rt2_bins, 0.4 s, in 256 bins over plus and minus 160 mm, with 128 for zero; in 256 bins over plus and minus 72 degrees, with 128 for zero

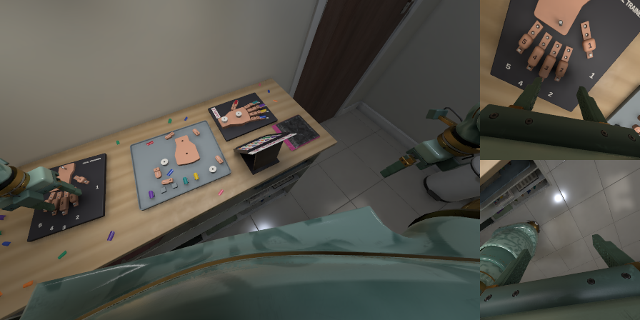R 236 -522 132, 0 0 -100, 0 -100 0, 110. L 378 483 66, 0 0 -100, 45 -89 -1, 63. Base. Camera 134 -14 548, 48 -10 -87, -21 -98 0

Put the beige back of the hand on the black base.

0 128 128 128 128 128 128 0 172 50 129 128 127 211 109 128 128 128
